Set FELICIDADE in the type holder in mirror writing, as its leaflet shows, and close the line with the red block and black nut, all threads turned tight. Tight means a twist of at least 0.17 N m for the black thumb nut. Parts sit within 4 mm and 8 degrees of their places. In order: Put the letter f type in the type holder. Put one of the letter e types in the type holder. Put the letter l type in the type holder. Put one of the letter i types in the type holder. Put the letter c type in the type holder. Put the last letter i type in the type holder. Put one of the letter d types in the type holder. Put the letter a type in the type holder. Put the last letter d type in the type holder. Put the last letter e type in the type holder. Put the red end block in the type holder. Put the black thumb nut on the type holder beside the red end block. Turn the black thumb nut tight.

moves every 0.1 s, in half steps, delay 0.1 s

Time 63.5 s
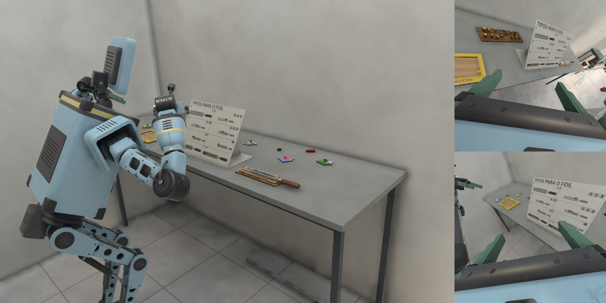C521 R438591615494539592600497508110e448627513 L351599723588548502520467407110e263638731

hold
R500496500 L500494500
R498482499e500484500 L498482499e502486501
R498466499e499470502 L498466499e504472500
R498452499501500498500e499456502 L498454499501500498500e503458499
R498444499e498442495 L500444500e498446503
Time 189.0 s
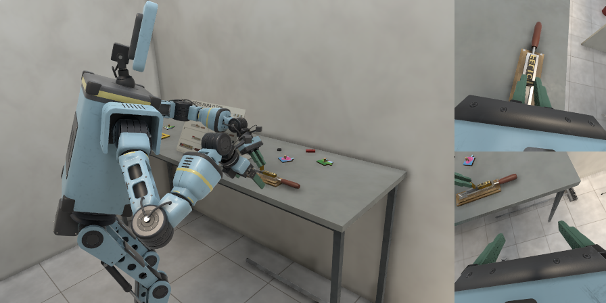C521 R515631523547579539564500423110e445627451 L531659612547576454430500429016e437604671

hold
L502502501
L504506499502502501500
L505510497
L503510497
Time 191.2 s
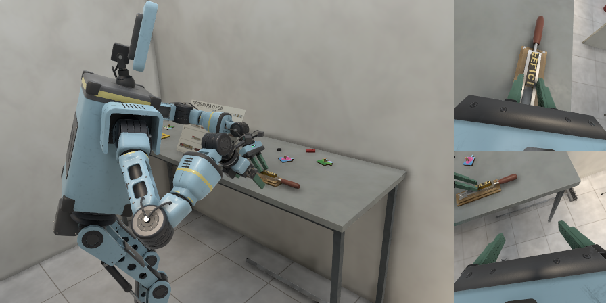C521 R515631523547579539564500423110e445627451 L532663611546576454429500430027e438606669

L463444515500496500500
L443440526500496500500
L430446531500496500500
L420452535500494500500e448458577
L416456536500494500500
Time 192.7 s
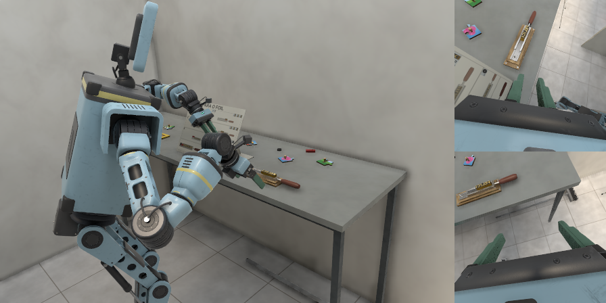C521 R515631523547579539564500423110e445627451 L474625636553575461441500419027e388583713

L435470528502496501500
L451478520
L472486513499498502500
L488494505
hold
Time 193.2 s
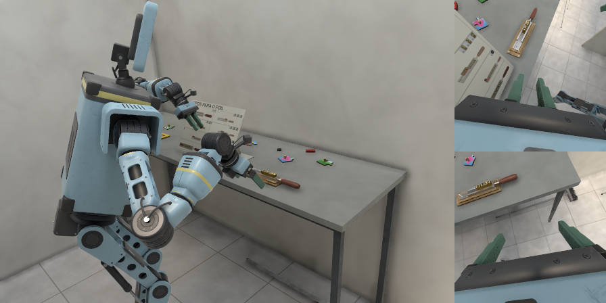C521 R515631523547579539564500423110e445627451 L461619641555575463444500417027e375581715

hold
hold
B500501500
B500505500
B501511500
B501516500
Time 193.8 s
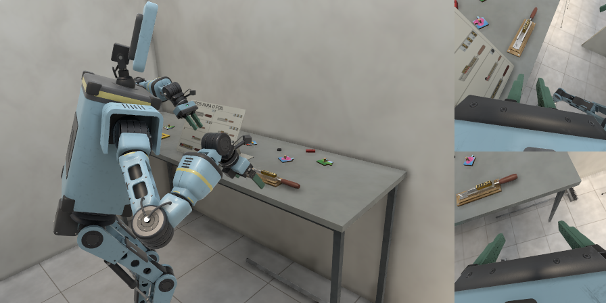C521 R514631525547579539564500423110e445627453 L460619643554576463444500417027e374581717

B501521500
B501525500
B501529500
B501533499
B501535499
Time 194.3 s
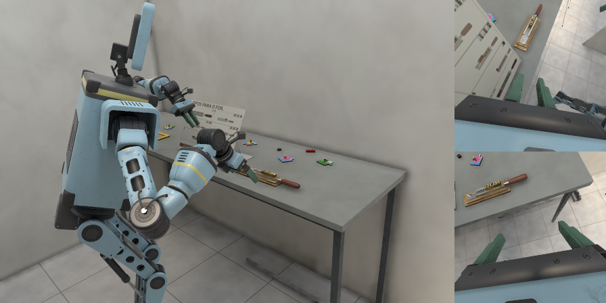C521 R509631538547579539564500423110e439627466 L455619656554576463444500417027e369581730

B502536500
B502537500
B501537500
B501536500
B501534500
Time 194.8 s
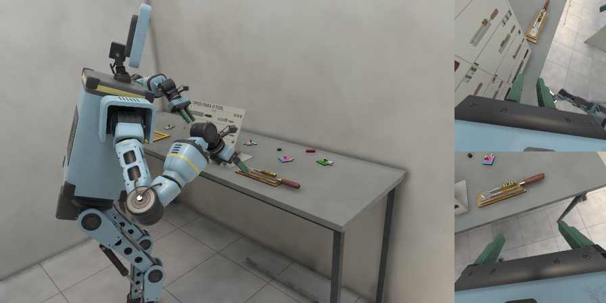C521 R501631556547579539564500423110e432627484 L447619674554575463444500417027e362581748

B501531499
B501527499
B501523500
B501519500
B501514500
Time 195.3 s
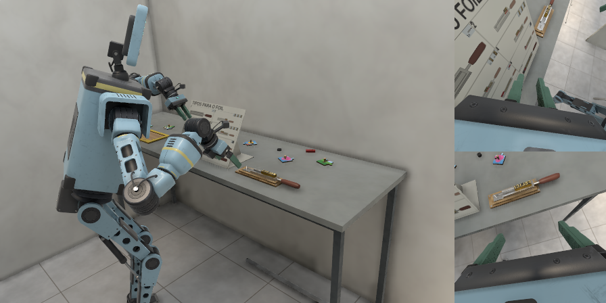C521 R496631569547579539564500423110e426627497 L442619687554575463444500417027e357581761

B501508500
hold
hold
hold
hold
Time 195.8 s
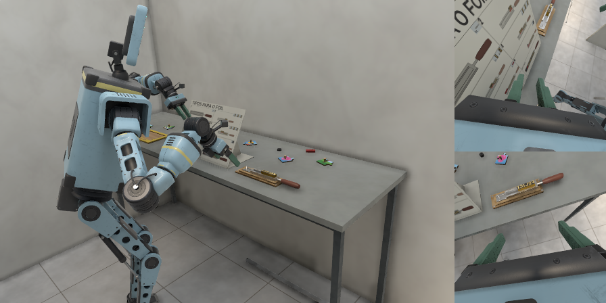C521 R495631571547579539564500423110e426627499 L441619689554576463444500417027e356581763

hold
L501486513
L501468527500498500500
L502450546
L503436561500496500500
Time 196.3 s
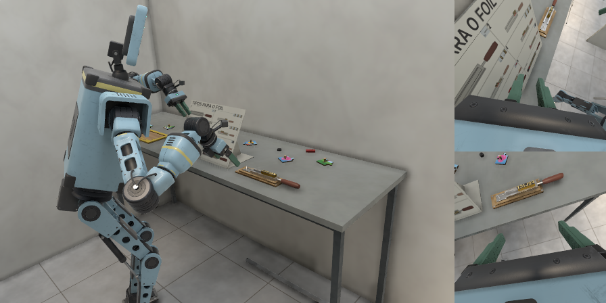C521 R495631571547579539564500423110e425627499 L441613694555575464445500417027e352579763

L504428571500496500500
L504426580500496500500
L505430584500496500500
L504436588500496500500
L506446595500494500500
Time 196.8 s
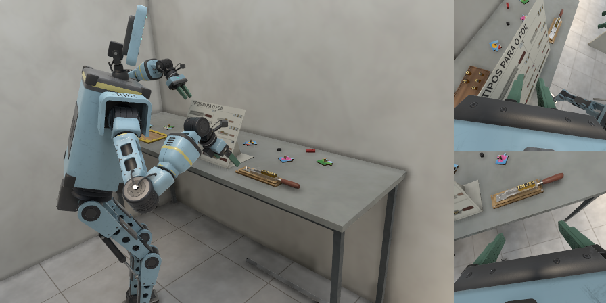C521 R495631571547579539564500423110e425627499 L442594716556575466448500415027e344576763

L507456599500494500500e484490500
L506474603500494500500
L506492605500494500500
L508518603500494500500
L507540599500494500500
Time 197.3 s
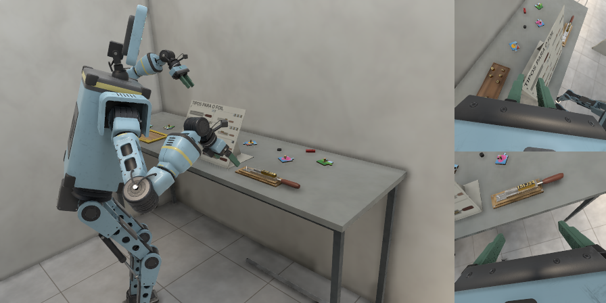C521 R495631571547579539564500423110e425627499 L444589744558575468452500412027e341576763

L506562588500494500500
L506574580
L504586569500496500500
L505592561
L504596555501496498500
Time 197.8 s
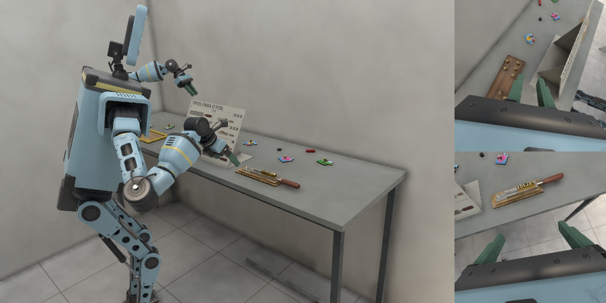C521 R495631571547579539564500423110e425627499 L445610764559575470456499410027e339582763

L505596553501496498500
L505596551500496500500e510514501
L505596551500496500500
L505594553
L503598552500496500500
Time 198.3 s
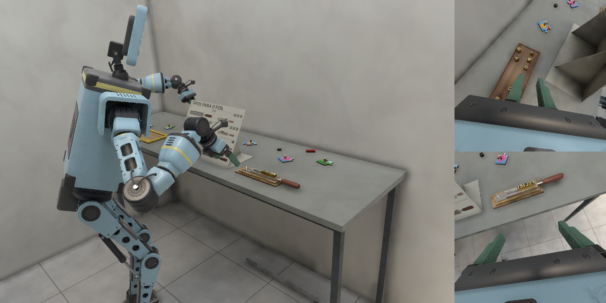C521 R495631571547579539564500423110e426627499 L446636779560575472458500409027e343587763

L503590544
L502578538
L503566530500498500500
L502560525
L502552517
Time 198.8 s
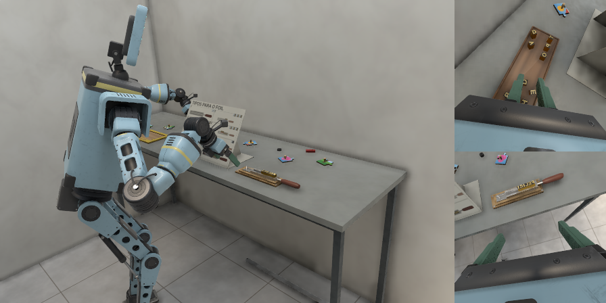C521 R495631571547579539564500423110e426627499 L447656788560575473460499409027e351595762

L501544511502498501500
L501526504
hold
hold
L510504494501502498500
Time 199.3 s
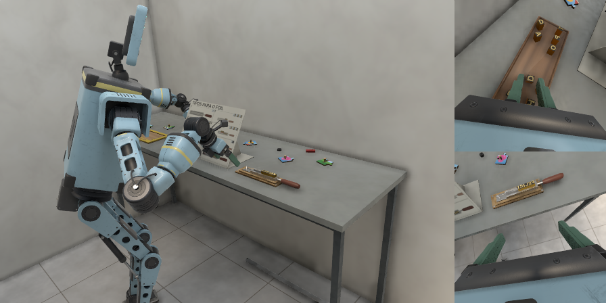C521 R495631571547579539564500423110e426627499 L447662790560575474460500408027e353598762

L517508490501504498500
L519514491500504500500
L512516493
L507518496498502499500
L502516501
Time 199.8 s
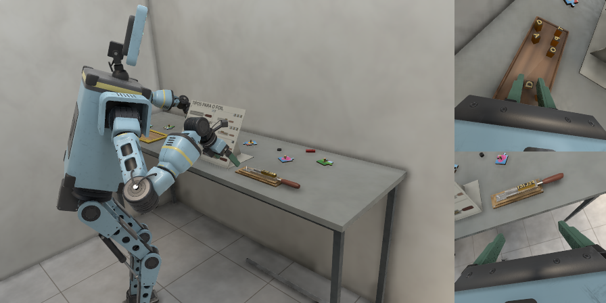C521 R495631571547579539564500423110e426627499 L450666788560575472458500409027e357601761

L500510500500500500500
hold
hold
L500500500500500500481
hold
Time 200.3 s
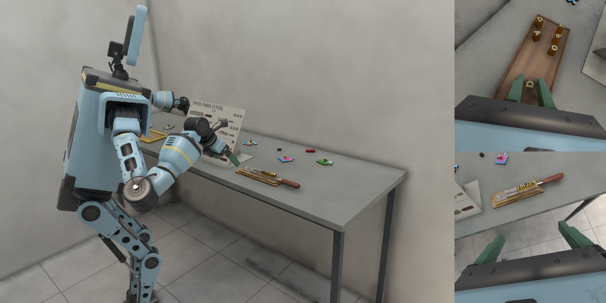C521 R495631571547579539564500423110e426627499 L450667788560575472458500409019e358601761

hold
hold
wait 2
L500482500
L501460498
L506434493500494500500
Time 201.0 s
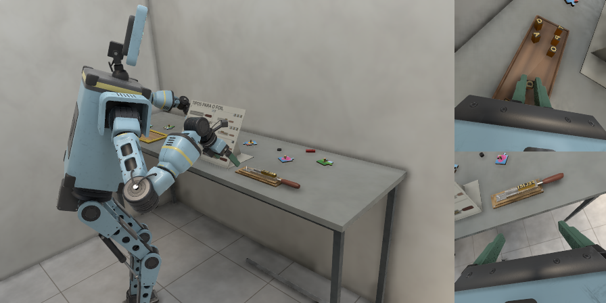C521 R495631571547579539564500423110e426627499 L450663787560575472458500409016e356599761

L510416486500490500500e473454509
L518408478500484500500
L527406470500476500500
L533412461499470502500
L536412458500468500500
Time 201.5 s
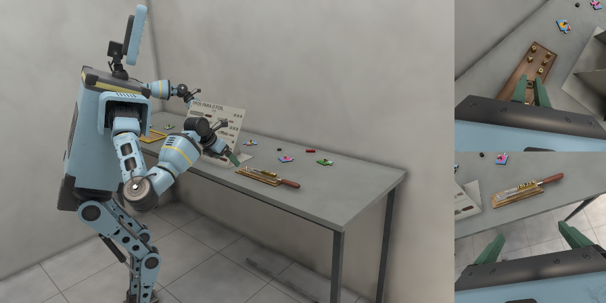C521 R495631571547579539564500423110e425627499 L456640781564575483475500403016e349588763

L535414453500466500500
L531414452500466500500
L525414451500466500500
L522416448500466500500
L516416446500466500500e521460497
